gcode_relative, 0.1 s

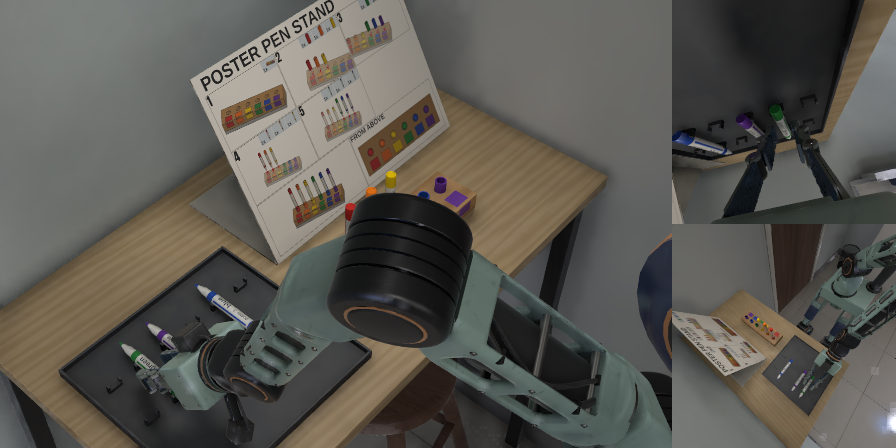R 581 153 41, 71 0 -70, 0 100 0, 28. Camera -75 555 1067, 46 -52 -72, -75 -67 0

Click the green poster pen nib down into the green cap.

G91 G1 X0.1 Y0.0 Z-2.2
